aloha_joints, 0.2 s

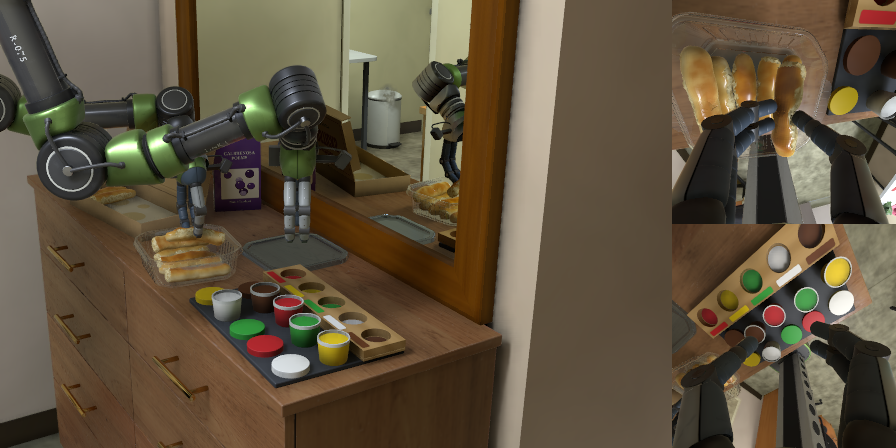R joints 38 12 101 42 -108 105, 475 -440 1098, 0 0 -100, -61 -79 0, 58, tips 0 -38 145, 12 37 146, -12 37 146. L joints -29 14 79 49 -80 102, 468 -118 1000, -5 -18 -98, -24 -95 18, 17, tips 0 18 145, 12 -16 146, -12 -17 146. Torso joints 840. Base. Camera -336 -1530 1588, 60 73 -34, 78 -63 2
[-0.510, 0.249, 1.371, 0.859, -1.401, 1.777, 0.13, 0.000, 0.018, 0.145, 0.012, -0.016, 0.146, -0.012, -0.017, 0.146, 0.665, 0.208, 1.767, 0.740, -1.883, 1.830, 0.46, 0.000, -0.038, 0.145, 0.012, 0.037, 0.146, -0.012, 0.037, 0.146, 0.840, 0.000, 0.000, 0.000]

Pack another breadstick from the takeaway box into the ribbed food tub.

[-0.520, 0.257, 1.228, 0.961, -1.303, 1.647, 0.12, 0.000, 0.016, 0.145, 0.012, -0.016, 0.146, -0.012, -0.016, 0.146, 0.665, 0.208, 1.766, 0.740, -1.882, 1.830, 0.46, 0.000, -0.038, 0.145, 0.012, 0.036, 0.147, -0.012, 0.036, 0.147, 0.840, 0.000, 0.000, 0.000]
